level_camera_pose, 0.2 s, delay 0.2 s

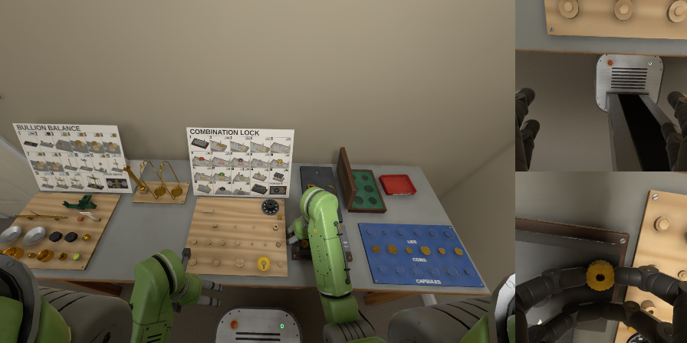R 158 735 265, 0 100 0, -99 0 -13, 19, tips 18 -18 131, 18 17 130, -18 5 130, -18 -6 130. L -183 686 87, 0 100 0, 100 0 -2, 126, tips 18 74 147, 18 -74 147, -18 -74 147, -18 74 147. Base. Camera 807, 0 79 61, 100 0 0
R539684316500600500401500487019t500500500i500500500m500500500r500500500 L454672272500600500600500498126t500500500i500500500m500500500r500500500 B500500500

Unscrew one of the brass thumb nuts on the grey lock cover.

R536684314500600500454500411004t500508495i500486494m500489493r500512493 L454671272
